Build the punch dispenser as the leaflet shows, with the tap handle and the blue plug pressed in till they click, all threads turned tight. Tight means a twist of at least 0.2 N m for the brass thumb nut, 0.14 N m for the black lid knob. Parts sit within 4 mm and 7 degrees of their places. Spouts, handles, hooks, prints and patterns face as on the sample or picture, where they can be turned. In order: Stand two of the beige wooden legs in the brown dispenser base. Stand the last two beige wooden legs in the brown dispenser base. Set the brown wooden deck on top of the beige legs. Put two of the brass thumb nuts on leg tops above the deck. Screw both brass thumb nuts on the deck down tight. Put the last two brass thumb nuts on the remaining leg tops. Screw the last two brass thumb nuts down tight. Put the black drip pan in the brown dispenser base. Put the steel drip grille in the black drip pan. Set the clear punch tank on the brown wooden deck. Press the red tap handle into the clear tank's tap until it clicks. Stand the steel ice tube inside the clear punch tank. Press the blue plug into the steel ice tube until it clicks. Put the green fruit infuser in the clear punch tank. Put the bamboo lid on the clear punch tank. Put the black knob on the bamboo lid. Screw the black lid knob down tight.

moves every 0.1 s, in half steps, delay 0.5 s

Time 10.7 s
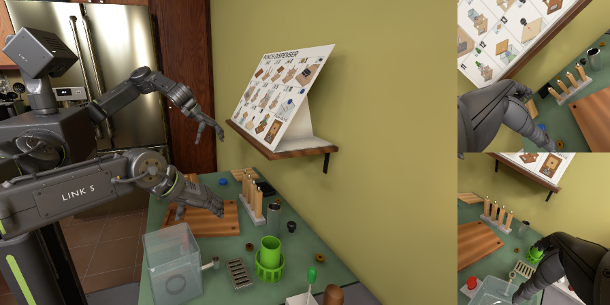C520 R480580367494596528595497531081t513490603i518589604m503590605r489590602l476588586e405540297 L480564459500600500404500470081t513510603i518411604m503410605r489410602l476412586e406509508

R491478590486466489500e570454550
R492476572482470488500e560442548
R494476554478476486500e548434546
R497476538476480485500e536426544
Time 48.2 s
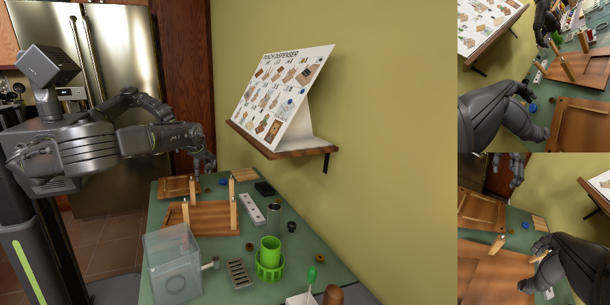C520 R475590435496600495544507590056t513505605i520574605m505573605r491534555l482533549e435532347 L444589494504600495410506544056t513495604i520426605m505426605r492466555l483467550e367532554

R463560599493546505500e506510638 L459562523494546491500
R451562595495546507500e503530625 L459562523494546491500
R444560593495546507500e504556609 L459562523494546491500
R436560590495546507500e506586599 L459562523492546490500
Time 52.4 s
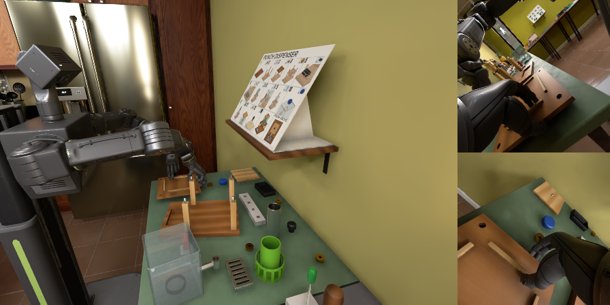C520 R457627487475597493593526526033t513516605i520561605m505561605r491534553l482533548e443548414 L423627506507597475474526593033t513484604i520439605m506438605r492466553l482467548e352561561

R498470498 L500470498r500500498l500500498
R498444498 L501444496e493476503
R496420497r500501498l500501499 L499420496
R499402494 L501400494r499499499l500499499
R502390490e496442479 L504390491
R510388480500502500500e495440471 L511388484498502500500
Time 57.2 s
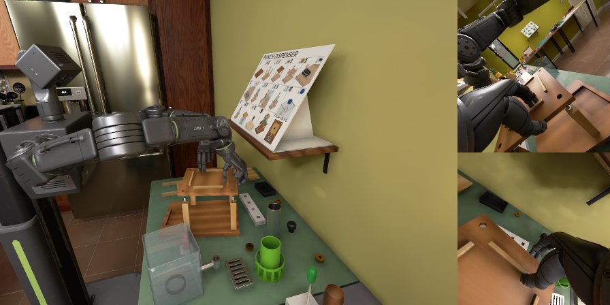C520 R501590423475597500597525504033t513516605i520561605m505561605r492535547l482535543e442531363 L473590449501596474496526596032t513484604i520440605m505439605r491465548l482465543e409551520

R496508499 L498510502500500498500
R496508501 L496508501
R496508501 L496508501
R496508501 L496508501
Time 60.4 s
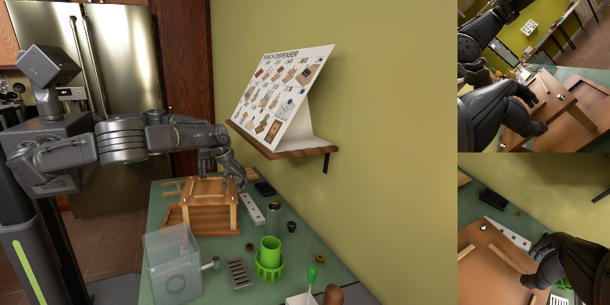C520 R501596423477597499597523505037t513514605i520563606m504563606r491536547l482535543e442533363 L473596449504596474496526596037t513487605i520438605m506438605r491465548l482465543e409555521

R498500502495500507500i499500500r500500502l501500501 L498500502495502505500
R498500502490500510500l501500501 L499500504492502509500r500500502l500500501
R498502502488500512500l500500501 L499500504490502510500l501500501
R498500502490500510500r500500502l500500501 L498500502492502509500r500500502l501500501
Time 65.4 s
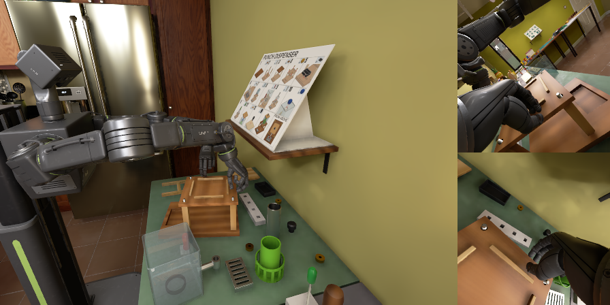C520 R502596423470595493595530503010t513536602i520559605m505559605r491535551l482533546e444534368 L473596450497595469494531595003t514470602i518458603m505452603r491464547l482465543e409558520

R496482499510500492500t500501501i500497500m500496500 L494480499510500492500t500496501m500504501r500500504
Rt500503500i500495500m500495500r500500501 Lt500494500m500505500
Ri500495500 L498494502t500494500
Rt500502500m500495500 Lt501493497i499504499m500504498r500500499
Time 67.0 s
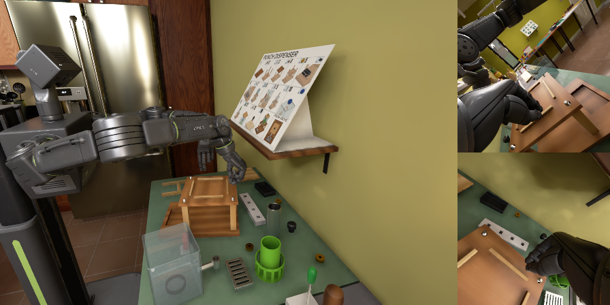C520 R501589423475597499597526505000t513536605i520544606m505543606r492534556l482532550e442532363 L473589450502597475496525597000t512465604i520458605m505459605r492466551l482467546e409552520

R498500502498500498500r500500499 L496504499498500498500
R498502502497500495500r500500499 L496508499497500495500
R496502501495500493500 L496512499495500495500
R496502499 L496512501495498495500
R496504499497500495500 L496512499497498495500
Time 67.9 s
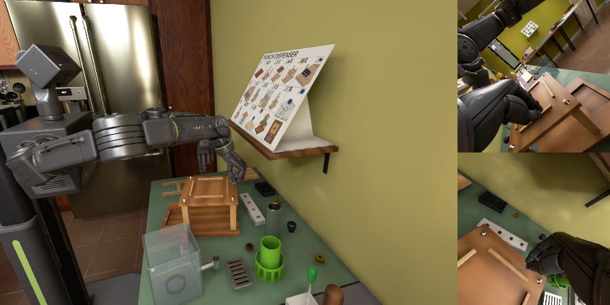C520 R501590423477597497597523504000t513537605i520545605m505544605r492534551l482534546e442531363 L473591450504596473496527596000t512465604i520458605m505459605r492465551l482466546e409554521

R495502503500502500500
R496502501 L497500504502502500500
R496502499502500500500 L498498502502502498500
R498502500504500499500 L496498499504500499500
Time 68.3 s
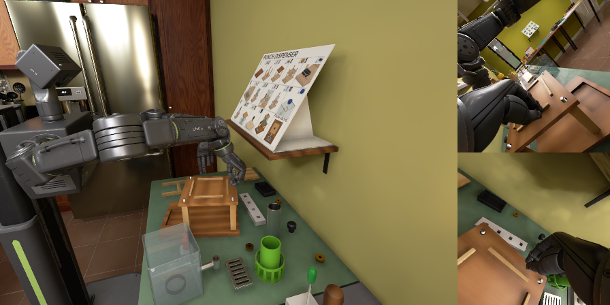C520 R501591423478598496597522504000t513537605i520545605m505544605r492534551l482534546e442532363 L473593450506596472496528596000t512465604i520458605m505459605r492465551l482466546e408556522

R498502500 L496498499504500499500
R498502500504500499500 L496498499504500501500
R496502499504500501500 L498500500e505492493
R496504499 L498502500502500500500
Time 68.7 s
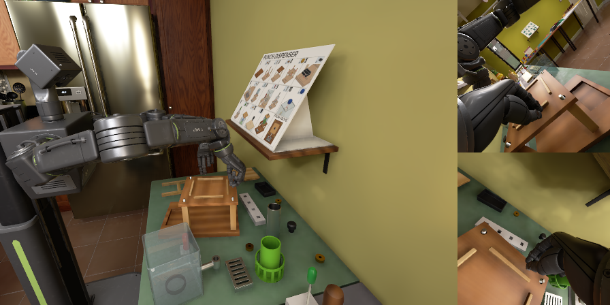C520 R501592423478598496598522503000t513537605i520545605m505544605r492534551l482534546e442532364 L473594450505596472497528596000t512465604i520458605m505459605r492465551l482466546e408556522

R498506500 L496506499
R498508500 L496508499
R498508500 L496508499
R498506500
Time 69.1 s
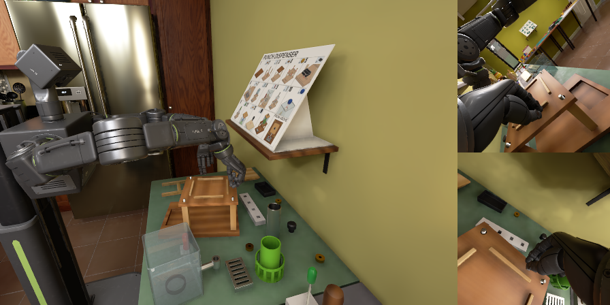C520 R501593423479598499598521504000t513537605i520545605m505544605r492534551l482534546e442533362 L473594450505597474497526597000t512465604i520458605m505459605r492465551l482466546e408555522

R498504500500500502500 L498500500500500502500
R498502500499500504500 L498498502501500504500
L498496502
R498500502499500504500 L498496502499500504500
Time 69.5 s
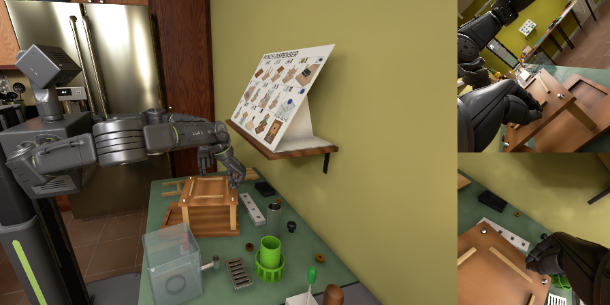C520 R501594423478598500597522504000t513537605i520545605m505544605r492534551l482534546e442533362 L473595450505597475497525597000t512465604i520458605m505459605r492465551l482466546e409555521

L498496502499500504500
R498500502501500504500 L500496502
L500496502500500502500
R495498503 L496498501
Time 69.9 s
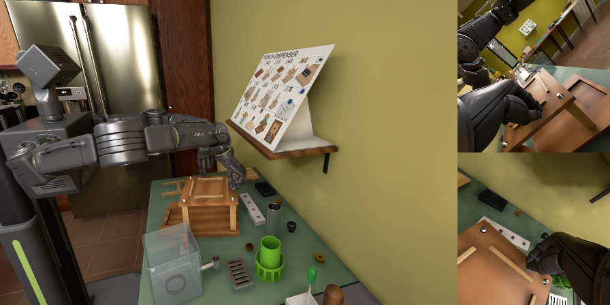C520 R501595423477597499597523504000t513537605i520545605m505544605r492534551l482534546e442534362 L473596450504597475497525597000t512465604i520458605m505459605r492465551l482466546e409555521

R495500503 L493500503
R495504503e502498509 L493506503
R496510501 L496510501
R498512500 L498512500
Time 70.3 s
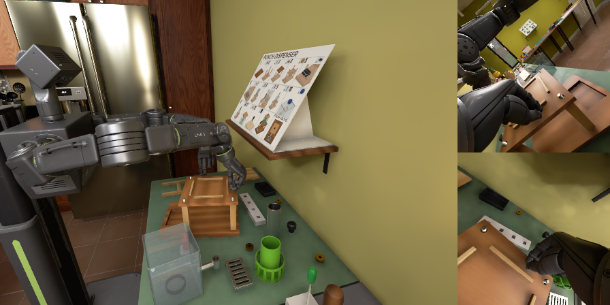C520 R501595423475597500597525504000t513537605i520545605m505544605r492534551l482534546e442534363 L473595450502597475496525597000t512465604i520458605m505459605r492465551l482466546e409555520

R498514500 L500512500
R498514500 L500512500t501494498i499503499m500503499
R498514500 L498514500t501488495i498506497m499506497
R498498500i500499500 L498498500t502483492i498510496m499508495r500499499l500500499
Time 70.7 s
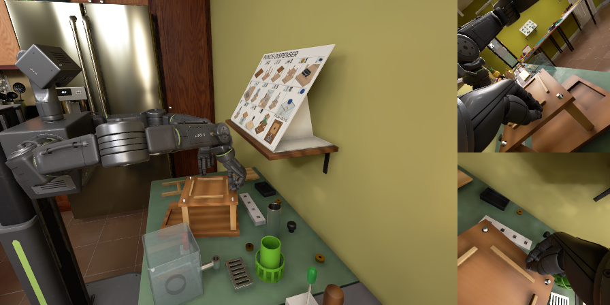C520 R501596423474597500596526504000t513537605i520545605m505544605r492534551l482534546e443534363 L472596450502597475496525597000t512465604i520458605m505459605r492465551l482466546e409555520

R498498500 Lt502484493r500500498l500499498
Rm500498499 Li498509496r500500498
Lt502488494i497506497m500506497r500499498
Lt501490495i497504498m500505498
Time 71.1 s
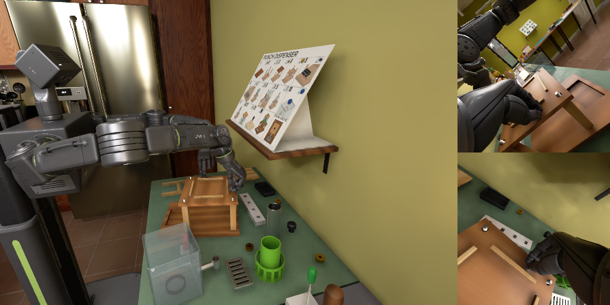C520 R501597423475597500597525504000t513537605i519543604m505543605r492534551l482534546e443535363 L472597451502597475496525597000t513464604i520458606m505458605r492465551l482466546e409556520

Lt502488494i497506498m500506497
Lt500496498i498503499m500502499r500499498l500499498
Lt500501500i499501500m500499500l500500499
Lr500501500l500500501
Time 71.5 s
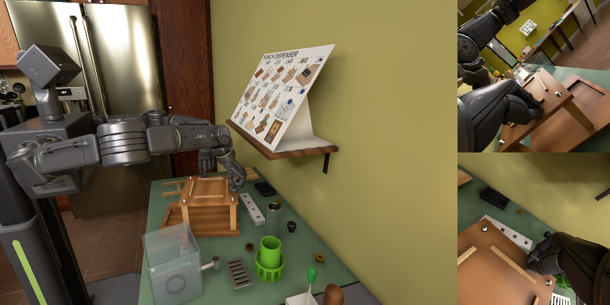C520 R501597423474597500596526504000t512537605i520543605m505543605r492534551l482534546e443535363 L473597450501597475496525597000t513461603i521461605m504460604r492465549l482465544e409556520

Lr500501502l501501502
Lm500501500r500501503l501501503
hold
Lr500501502
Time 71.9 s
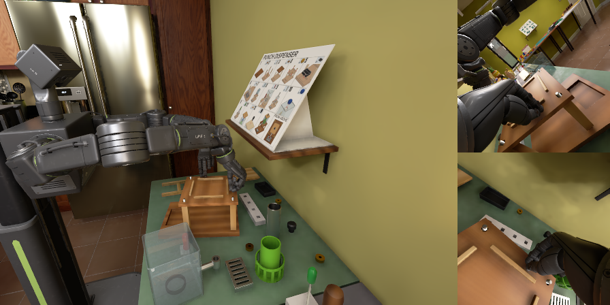C520 R501597423474597500597526504000t513537605i520543605m505543605r492534551l482534546e443535363 L473597450502597475496525597000t513461603i521459605m504460605r492464547l482465543e409556520

hold
hold
R496500501498500500500 L498500500
R498500500 L498502500
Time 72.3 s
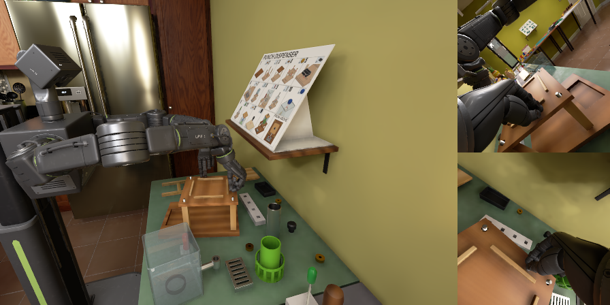C520 R501597423474597500597526504000t513537605i520543605m505543605r492534551l482534546e443535363 L472597450502597475496525597000t512463603i521458605m504459605r492465549l482466545e409556520

L498502500498500500500
R498500500498500500500 L498502500
R498500500496500499500 L498502500496500499500
hold
R498500498496500499500 L498502500
L500504500498500500500t500494497i499504498m500503498
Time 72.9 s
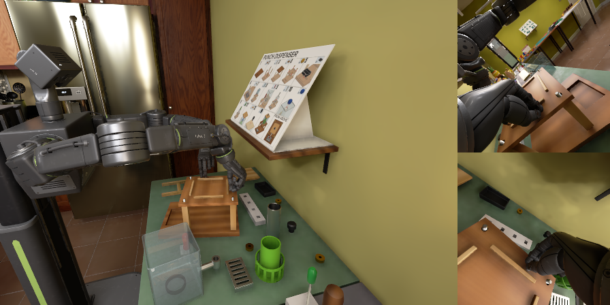C520 R501597423474597499597526504000t513537605i520543605m505543605r492534551l482534546e443534363 L473597450502597475496525597000t512463603i521458605m504459605r492466551l482466546e409556520

L500504498t501488494i498507497m500506496r500499499
R500500498498500500500 L500504498496500501500t501486494i498507497m500507496r500499498l500500498
R500500500 L500504500
R502502502498500500500t501505498 L500504502i497506497r499500498
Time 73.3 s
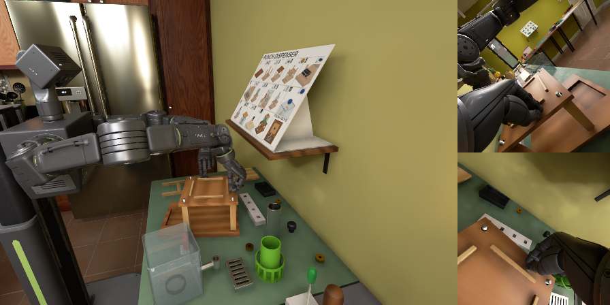C520 R501597423474597498597526504000t513537605i520543605m505543605r492534551l482534546e443534364 L473597450502596473497527596000t512463603i521458605m504459605r492466551l482466546e409557520

R499502504 L499506504r499499498l500499499
R497502506498500500500 L497506504t502491496l500499499
R497504504 Lt502491496i497506497
R498504502 L498508502t502491496
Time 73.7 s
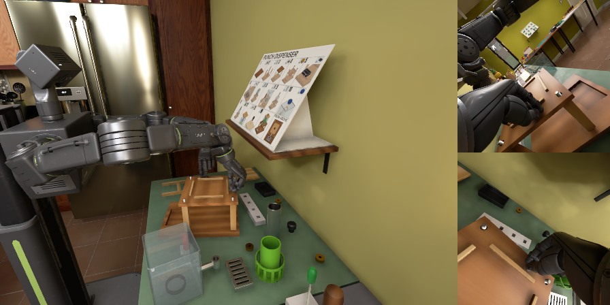C520 R501597423475597496597525504000t513537605i520543605m505543605r492534551l482534546e443534364 L473597450502596472496528596000t512459602i521460605m503461603r492465549l482466545e409558520

Lt502493497i497505498m502504498r500500499l500500499
Lt500503501i499501500m502500501r500499498
Rt500504498 Lt500505501i500500501m502499501r501500500l501500500
Lt499504501r500501502l501501502
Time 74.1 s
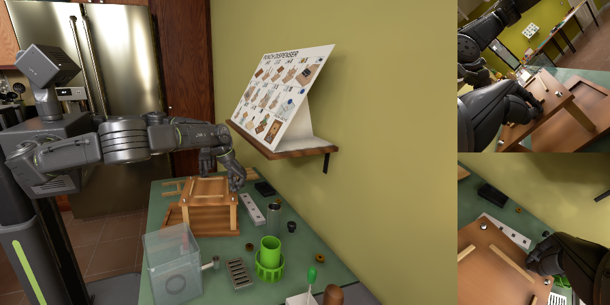C520 R501597423475597496597525503000t513537604i520543605m505543605r492534551l482534546e443534365 L473598450502596471496529596000t512457601i521460604m503461603r491464547l482465543e409559520

Lr500501503
L496508499t498503501i500501500r500501503l500501503
Lt498503500m500498502
Lt499497499i499503499m500501501
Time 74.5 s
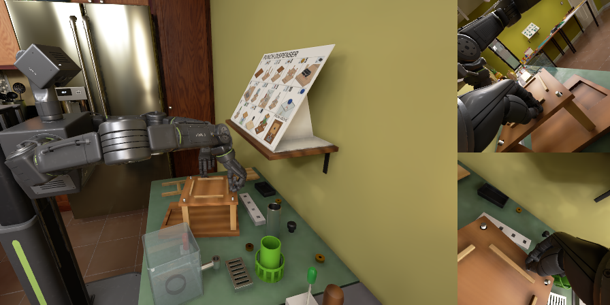C520 R501597423475597495597525503000t513537604i520543604m505543605r492534551l482534546e443534365 L473598450502596471496529596000t513458602i521459605m505461603r491463546l481465542e409559520

Rt501503499i500503501m499500500 L496506499t499499499i499502499m500499501r500500501
R496500499t500491501i502512502m500510501r500500502l501500501 L498502500t498511502i500493501m501487503r500500502l500500501
Rt500478501i503522502m500519501r500499503l500500501 L498500502t498526503i500478502m501474503l500500502
R498500500t500473500i501525501m500521500r500498503 Lt499532503i501474501m501470503l500500503
Rt500473500i501525501m500524500r500499502l500500501 Lt500531503i499476500m500477501r500500502
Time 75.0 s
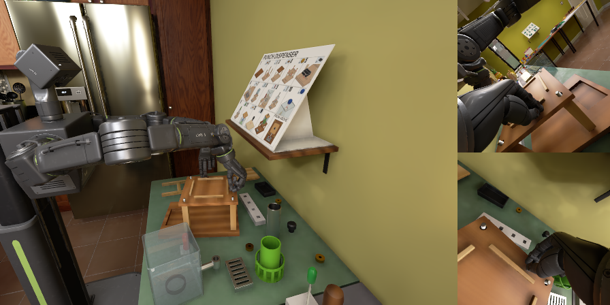C520 R502597423475597495597525503000t512536604i519542604m505543605r492534551l482534546e443534365 L473598450502596471496529596000t513460601i522459605m505462603r492465550l482466545e409559520

Rt500473499i500524499m500520499r500500502l500500501 Lt500529502i500480498m500481501
Rt500485499i499510499m500508499l500500501 Lt500513500i499482497m500487500l500500501
Rt500498500i499501500m501500500l500500501 Lt500502500i498484497m500489500r500500502
Rt500504501i500496501m500496501 Lt500497500i498486498
Rl501499502 Lt500496500i499494500m500490501r500501502l501501501
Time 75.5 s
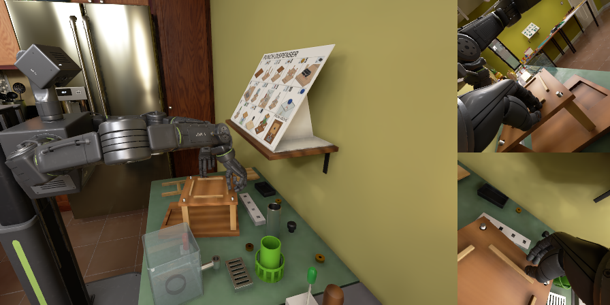C520 R502596423475597495597525503013t513529604i520553605m505556605r492533553l482534547e443534365 L473597451502596471496529596010t513469602i521448607m505445604r492465552l482466547e409558520

Li501504502
Rt500502500l500500501 Li501507502m501489502
Lm501499501
R498498500 Lm500506500
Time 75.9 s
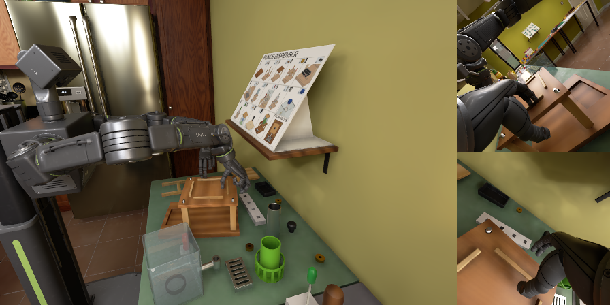C520 R501597424475597495597525503057t512503604i520573605m505573604r492533555l482534549e443534365 L473597451502596471496529596052t513495604i520430604m505432604r492465554l482466549e409559521

Li500503500m500507500
Lm500505500
Lm500503500
Li501502500m500503500
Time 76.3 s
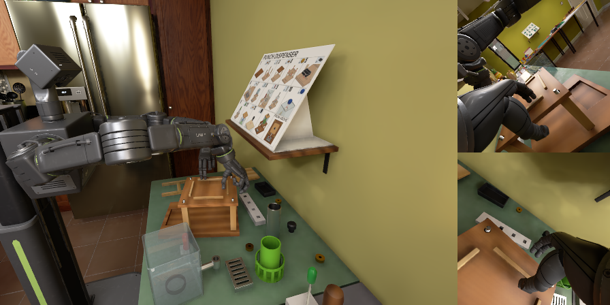C520 R501597423475597495597525503049t513508605i520570605m505570605r492533555l482533550e443534365 L473598450501596471496529596054t513491604i519427605m505423605r492466556l482467550e409559520

Li501502501
Lm500503500
L498494502
L498490500i500502500
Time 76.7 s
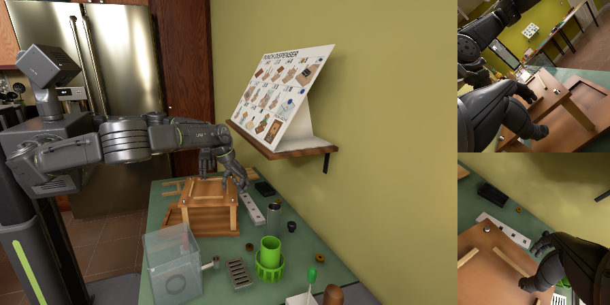C520 R502597423475597495597525503048t513509604i520570605m505570605r492533555l482533550e443534365 L473598450501596471496529596049t513491604i520430605m505429605r492466556l482467550e409559520

L498490500m500502500
Li499500500
Li499499500m500499500
Li500498500
L496498501
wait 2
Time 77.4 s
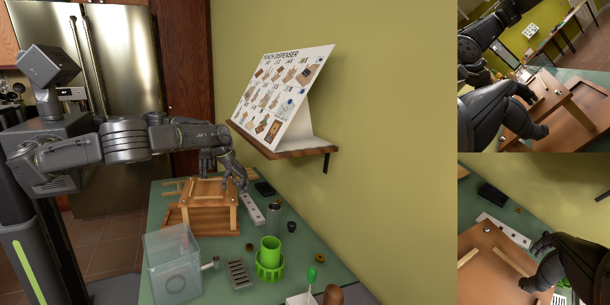C520 R502597423475597495597525503048t513509604i520570605m505570605r492533555l482533550e443534365 L473597450501596471496529596047t513491604i520432606m505431605r492466556l482467550e409558520

hold
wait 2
R494504499504502501500 L496506487502502500500
R490508498506502501500 L495514475506502501500
R492508499506502501500 L495514475
